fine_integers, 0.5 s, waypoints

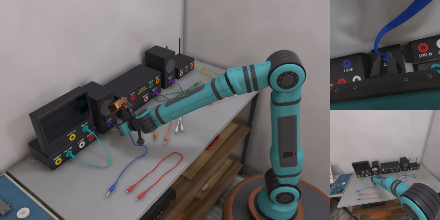R 779 265 44, 83 -5 -56, 6 100 0, 12. Camera -19 1035 955, 45 -66 -60, -83 -56 -2
77921,26538,4380,670,21633,-305,1155

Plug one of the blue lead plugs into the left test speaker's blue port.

80058,26413,4349,628,21720,-394,0
